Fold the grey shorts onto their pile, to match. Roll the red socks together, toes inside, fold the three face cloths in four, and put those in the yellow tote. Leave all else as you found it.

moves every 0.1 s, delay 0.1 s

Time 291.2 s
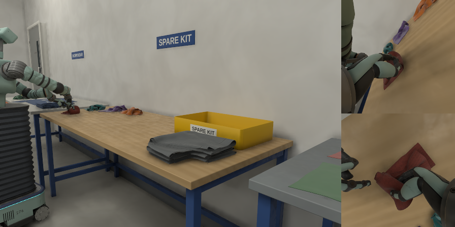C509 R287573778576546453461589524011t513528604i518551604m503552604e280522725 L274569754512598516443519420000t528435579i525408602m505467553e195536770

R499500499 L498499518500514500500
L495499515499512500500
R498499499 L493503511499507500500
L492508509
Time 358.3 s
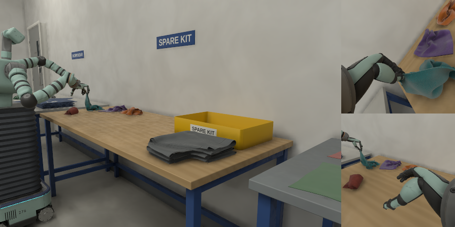C509 R324532708459577549571493570070t512498605i518581605m504581605e283535621 L295542846523597511413526458000t513465604i518459605m504459607e204466816

Le485525514
Le484531514
Le485535512
L499499500e487537508
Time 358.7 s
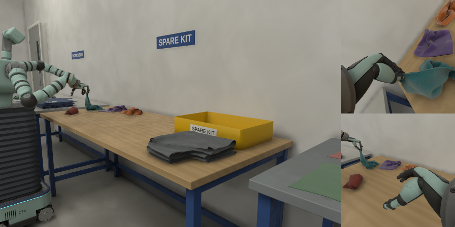C509 R324532708459577549571493570070t512498605i518581605m504581605e283535621 L295542845523597511413526459000t513465604i518459605m504459607e197477822

Le490539505
Le492540502
Le495532499
L499498500
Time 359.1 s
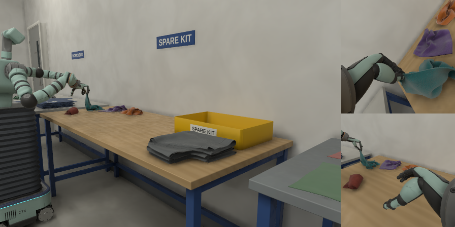C509 R324532708459577549571493570070t512498605i518581605m504581605e283536621 L295542846523597511413525459000t513465604i518459605m504459606e192493825

hold
hold
hold
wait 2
L500489498500499499500
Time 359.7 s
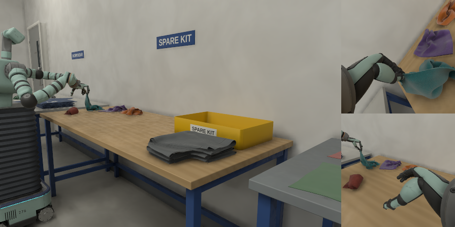C509 R324532708459577549571493570070t512498605i518581605m504581605e283535621 L295542846523597511413526459000t513465604i518459605m504459606e191496825

L501479496500498499500
L503469494500497499500
L504462492501497499500
L504458491501497499500
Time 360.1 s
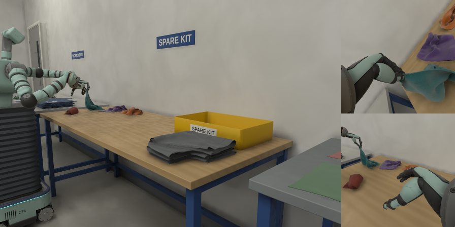C509 R324532708459577549571493570070t512498605i518581605m504581605e283535621 L297534844524596512414527456000t513465604i518459605m504459606e192493825

L504458491500496499500
L504459491500496499500
L503459491501496499500
L502459491501496498500
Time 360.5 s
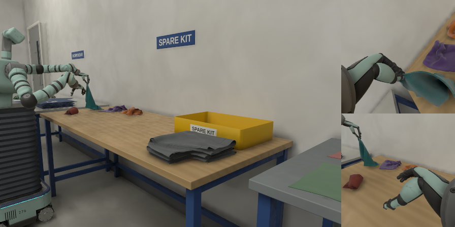C509 R324532708459577549571493570070t512498605i518581605m504581605e283535621 L299515840525596515418529451000t513465604i518459605m504459606e194485825

L502460491501497498500
L501461491501497499500e508479494
L500462490501496498500e507478494
L497462488502495497500
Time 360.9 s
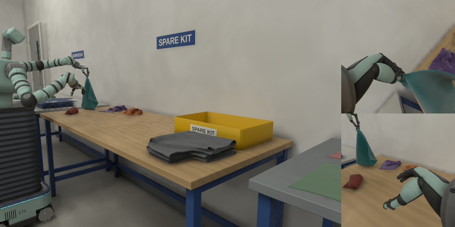C509 R324532708459577549571493570070t512498605i518581605m504581605e283535621 L301498836526595517421532447000t513465604i518459605m504459606e196476823

L494462486502495498500
L492461484502496498500
L490463482502496497500
L488464481502495497500
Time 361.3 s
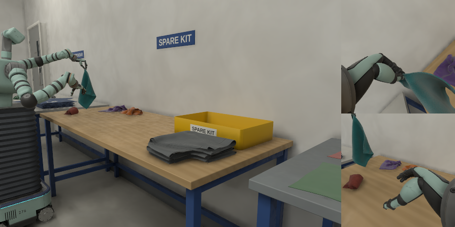C509 R324532708459577549571493570070t512498605i518581605m504581605e283535621 L299481830529593522426536443000t513465604i518459605m504459606e197467821

L487464480501495498500
L485463479502495498500
L484465479502496498500
L486472482501497498500
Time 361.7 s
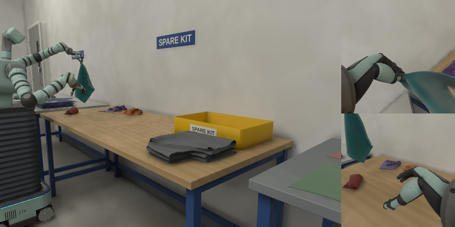C509 R324532708459577549571493570070t512498605i518581605m504581605e283535621 L293466821531591527432541439000t513465604i518459605m504459606e196458818

L490480487501498499500
L494489494
L497496499500499500500
hold
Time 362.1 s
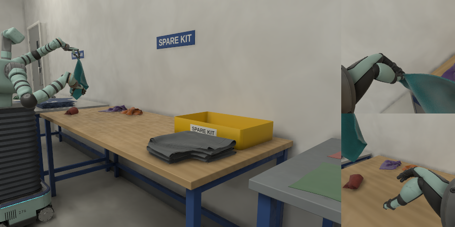C509 R324532708459577549571493570070t512498605i518581605m504581605e283535621 L290459816531590529434543438000t513465604i518459605m504459606e195453816

hold
hold
hold
L498498500
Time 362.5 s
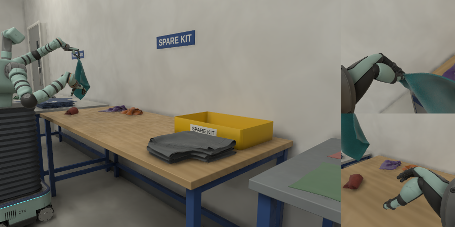C509 R324532708459577549571493570070t512498605i518581605m504581605e283535621 L290459817531591529434542438000t513465604i518459605m504459606e195453816

L497497500
hold
hold
hold
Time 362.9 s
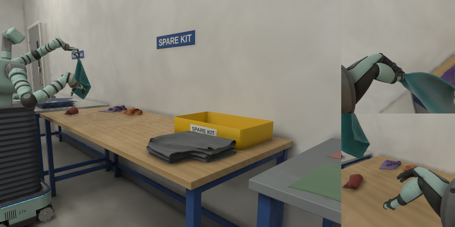C509 R324532708459577549571493570070t512498605i518581605m504581605e283535621 L290459817531591529434543438000t513465604i518459605m504459606e194452816

hold
hold
hold
hold
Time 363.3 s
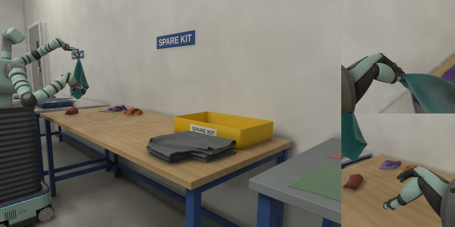C509 R324532708459577549571493570070t512498605i518581605m504581605e283535621 L290459817531591529434542438000t513465604i518459605m504459606e194452816

hold
hold
hold
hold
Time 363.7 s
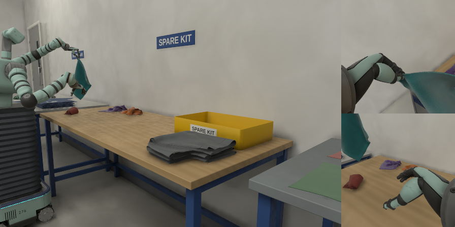C509 R324532708459577549571493570070t512498605i518581605m504581605e283535621 L290459817531591529434542438000t513465604i518459605m504459606e194452816

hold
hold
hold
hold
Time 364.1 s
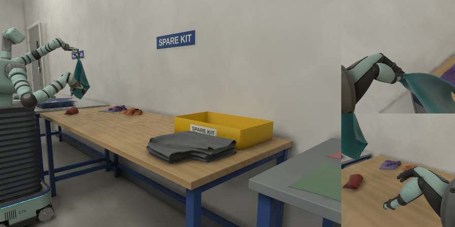C509 R324532708459577549571493570070t512498605i518581605m504581605e283535621 L290459817531591529434542438000t513465604i518459605m504459606e194452816

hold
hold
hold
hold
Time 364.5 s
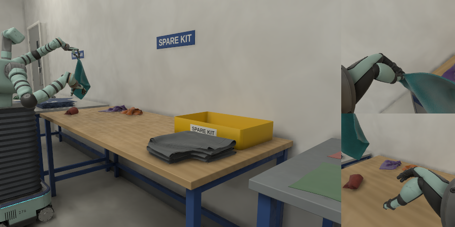C509 R324532708459577549571493570070t512498605i518581605m504581605e283535621 L290459817531591529434542438000t513465604i518459605m504459606e194452816

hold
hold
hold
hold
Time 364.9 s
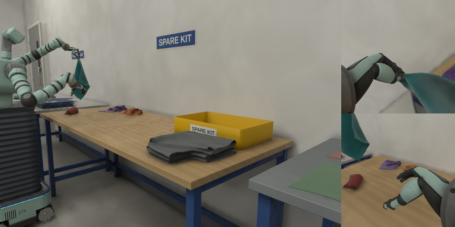C509 R324532708459577549571493570070t512498605i518581605m504581605e283535621 L290459817531591529434542438000t513465604i518459605m504459606e194452816

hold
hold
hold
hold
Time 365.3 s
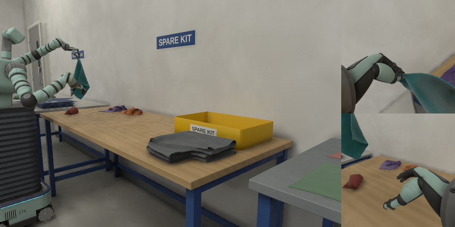C509 R324532708459577549571493570070t512498605i518581605m504581605e283535621 L290459817531591529434542438000t513465604i518459605m504459606e194452816

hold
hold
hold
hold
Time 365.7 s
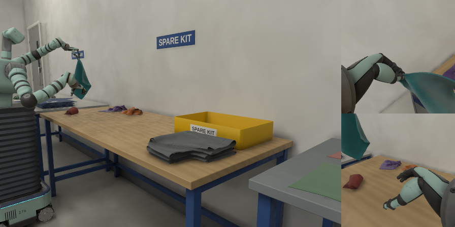C509 R324532708459577549571493570070t512498605i518581605m504581605e283535621 L290459817531591529434542438000t513465604i518459605m504459606e194452816

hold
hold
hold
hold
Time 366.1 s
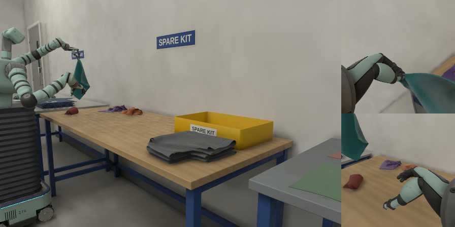C509 R324532708459577549571493570070t512498605i518581605m504581605e283535621 L290459817531591529434542438000t513465604i518459605m504459606e194452816

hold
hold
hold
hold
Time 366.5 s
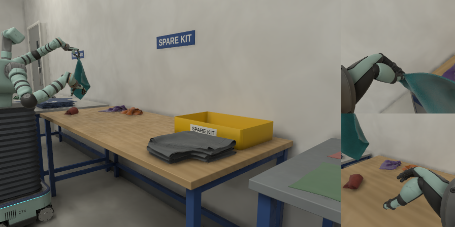C509 R324532708459577549571493570070t512498605i518581605m504581605e283535621 L290459817531591529434542438000t513465604i518459605m504459606e194452816

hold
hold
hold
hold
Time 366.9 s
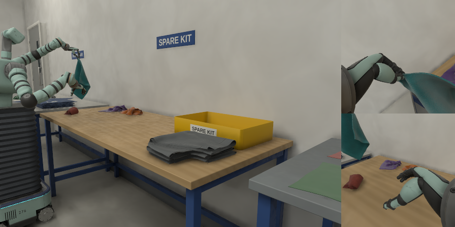C509 R324532708459577549571493570070t512498605i518581605m504581605e283535621 L290459817531591529434542438000t513465604i518459605m504459606e194452816

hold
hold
B500499500
B500495500
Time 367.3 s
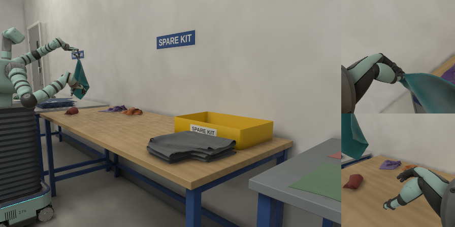C509 R324532708459577549571493570070t512498605i518581605m504581605e283535621 L290459817531591529434542438000t513465604i518459605m504459606e194452816

B500489500
B499484500
B499479499
B498474499
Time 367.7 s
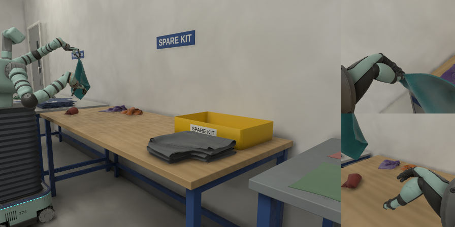C509 R327532705459577549571493570070t512498605i518581605m504581605e286535618 L293459813531591529434542438000t513465604i518459605m504459606e197452813

B498470500
B498465500
B498460500
B498456499
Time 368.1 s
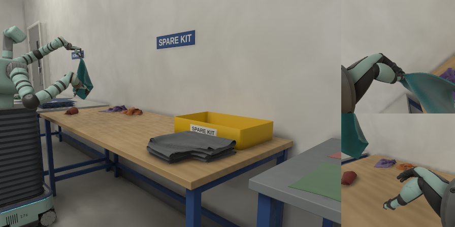C509 R336532693459577549571493570070t512498605i518581605m504581605e294535607 L302459802531591529434543438000t513465604i518459605m504459606e206452803

B497452499
B497448500
B497444500
B497441499
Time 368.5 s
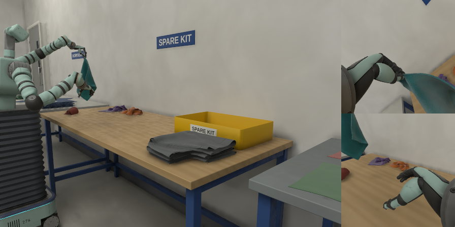C509 R350532676459577549571493570070t512498605i518581605m504581605e307535591 L317459785531591529434543438000t513465604i518459605m504459606e219452787

L500499499 B496438499
B496435499
B497433499
B497431499
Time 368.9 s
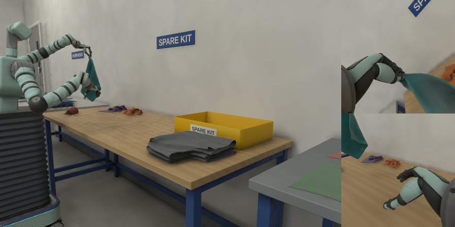C509 R366532658459577549572493570070t512498605i518581605m504581605e325535570 L333459766531591529434542438000t513465604i518459605m504459606e237453766

B496429500
B496428500
B496427499
B496427499
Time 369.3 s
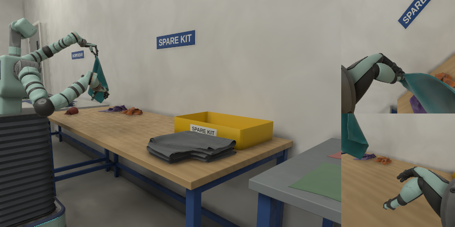C509 R388532630459577550572493569070t512498605i518581605m504581605e344535546 L356459739531591529434542438000t513465604i518459605m504459606e257453742

B496427499
B496426499
B496427499
B496428499
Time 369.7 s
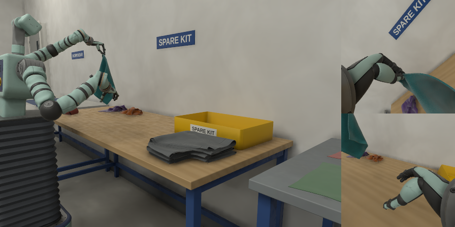C509 R409532605459577550572493569070t512498605i518581605m504581605e365535521 L377459713531591529434542438000t513465604i518459605m504459606e278453717

B496429499
B496431500
B496433500
B496435499
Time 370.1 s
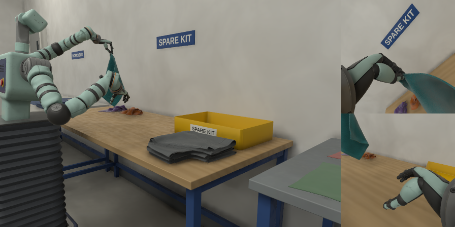C509 R429532580459577550572493569070t512498605i518581605m504581605e385535497 L397459689531591529434542439000t513465604i518459605m504459606e298453693

B496438499
B497441499
B497444499
B497447500
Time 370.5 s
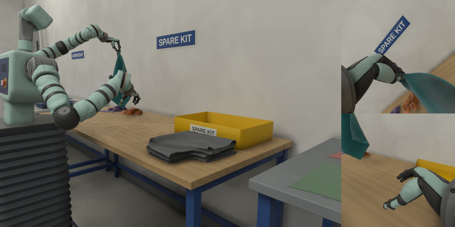C509 R446532559460577550572493569070t512498605i518581605m504581605e402535475 L414459668531591529433543439000t513465604i518459605m504459606e316453672

B497451500
B498456500
B498460499
B498464499
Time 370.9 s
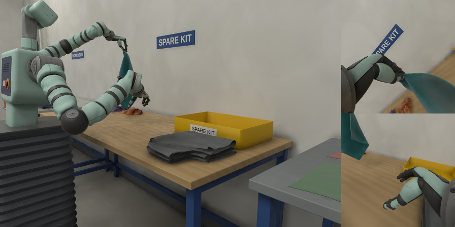C509 R459532543460577550572493569070t512498605i518581605m504581605e416535458 L427459651531590529433543439000t513465604i518459605m504459606e330453655

B498469500
B499474500
B499479500
B499484500
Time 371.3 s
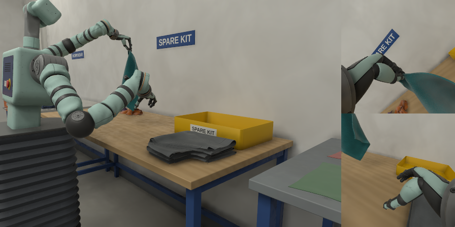C509 R467532532460577550572493569070t512498605i518581605m504581605e424535447 L436459641531591529433543439000t513465604i518459605m504459606e339453644

B499489500
B500494500
hold
hold
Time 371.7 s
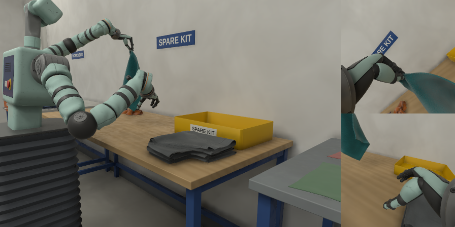C509 R470532529460577550572493569070t512498605i518581605m504581605e428535443 L438459638531591529433543439000t513465604i518459605m504459606e342453640

hold
hold
hold
hold
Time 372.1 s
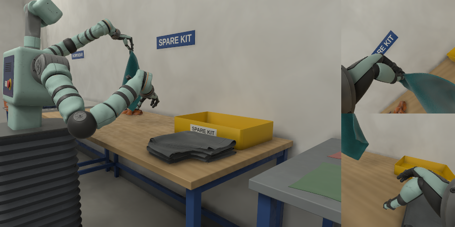C509 R470532530460577550572493569070t512498605i518581605m504581605e428535443 L438459639532591529433542439000t513465604i518459605m504459606e342453640

hold
hold
hold
hold
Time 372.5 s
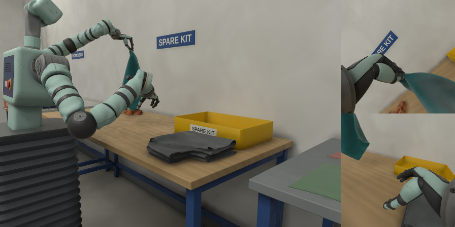C509 R470532530460577550572493569070t512498605i518581605m504581605e428535443 L438459638531591529433542439000t513465604i518459605m504459606e343453640

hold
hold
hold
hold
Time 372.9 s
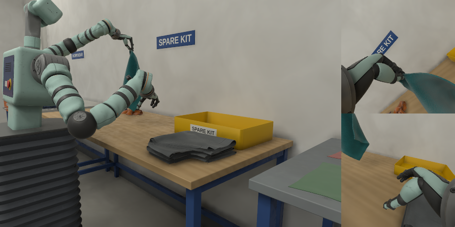C509 R470532530460577550572493569070t512498605i518581605m504581605e428535443 L438459638531591529433542439000t513465604i518459605m504459606e343453640

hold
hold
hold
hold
